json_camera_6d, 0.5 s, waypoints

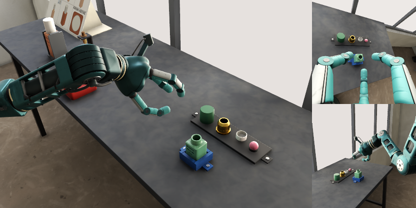R 36 -17 769, 79 43 44, 15 56 -81, 51, tips 0 -39 152, 27 16 152, -27 16 152. Base. Camera 667, -6 -80 -60
{"arm": {"position": [0.036, -0.017, 0.769], "rotation": [0.601, -0.704, -0.379, 0.148, 0.564, -0.812], "gripper": 0.051, "thumb": [0.000, -0.039, 0.152], "index": [0.027, 0.016, 0.152], "middle": [-0.027, 0.016, 0.152]}, "base": [0.000, 0.000, 0.000]}

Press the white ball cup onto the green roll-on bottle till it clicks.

{"arm": {"position": [0.036, -0.017, 0.769], "rotation": [0.220, -0.866, 0.449, 0.583, -0.252, -0.773], "gripper": 0.053, "thumb": [0.000, -0.035, 0.152], "index": [0.030, 0.018, 0.152], "middle": [-0.030, 0.017, 0.152]}, "base": [0.000, 0.000, 0.000]}
